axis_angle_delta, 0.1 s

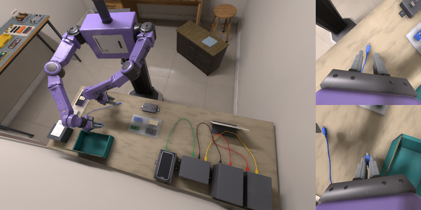R 595 -98 912, -18 41 -89, 91 41 0, 12. L 392 -48 907, -20 37 -91, 88 47 0, 32. Base. Camera 874 450 1851, -44 -14 -89, -9 99 -10

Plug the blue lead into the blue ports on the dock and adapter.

right position: 0.0 0.0 0.0; gripper: 0.0
left position: -0.5 0.7 -2.5; rotation: -0.11 -0.08 -0.99 1.5
base: 0.0 0.0 0.0
